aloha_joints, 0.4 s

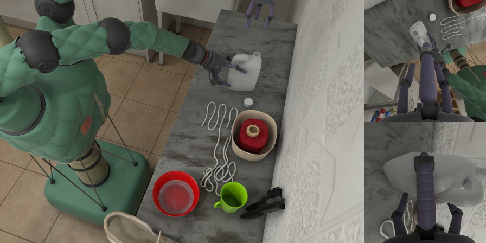R joints -46 88 17 44 -112 39 4, 632 381 83, 84 21 -50, 31 57 76, 102. L joints 10 41 2 54 -20 79 3, 653 373 346, 1 0 -100, 18 -98 0, 54. Torso joints 239. Camera 664 -444 942, -17 52 -84, 95 31 0
[0.176, 0.714, 0.040, 0.940, -0.354, 1.385, 0.054, 0.53, -0.808, 1.534, 0.291, 0.775, -1.959, 0.686, 0.067, 1.00, 0.239]

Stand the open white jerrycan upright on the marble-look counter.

[0.176, 0.714, 0.040, 0.940, -0.354, 1.385, 0.054, 0.53, -0.880, 1.279, 0.438, 0.994, -1.991, 0.761, 0.197, 1.00, 0.239]
